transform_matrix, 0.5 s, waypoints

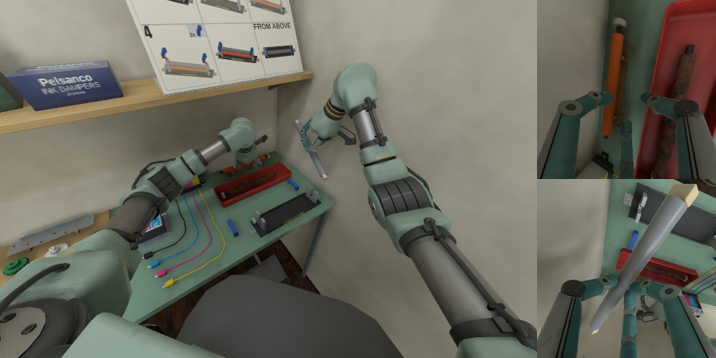R 658 31 228, 26 31 -91, -59 80 10, 15, tips 0 -23 146, 6 10 142, -6 10 142. L 691 281 84, 48 17 -86, -7 -97 -23, 46, tips 0 31 146, 27 -15 146, -27 -16 147. Base. Head 16 42. Camera 108 24 559, 71 20 -67, 27 -96 0
right matrix: -0.763 -0.591 0.263 0.658 -0.514 0.800 0.309 0.031 -0.394 0.101 -0.914 0.228; gripper: 0.015; thumb: 0.000 -0.023 0.146; index: 0.006 0.010 0.142; middle: -0.006 0.010 0.142
left matrix: 0.876 -0.066 0.478 0.691 -0.167 -0.971 0.173 0.281 0.452 -0.231 -0.861 0.084; gripper: 0.046; thumb: 0.000 0.031 0.146; index: 0.027 -0.015 0.146; middle: -0.027 -0.016 0.147
base: 0.000 0.000 0.000
head: 0.272 0.733

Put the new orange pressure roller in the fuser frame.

right matrix: -0.762 -0.591 0.263 0.658 -0.514 0.800 0.310 0.030 -0.394 0.101 -0.914 0.228; gripper: 0.000; thumb: 0.000 -0.005 0.138; index: 0.002 -0.003 0.136; middle: -0.002 0.000 0.137
left matrix: 0.869 0.332 0.367 0.727 0.184 -0.905 0.383 0.299 0.459 -0.265 -0.848 0.078; thumb: 0.000 0.032 0.147; middle: -0.026 -0.015 0.147
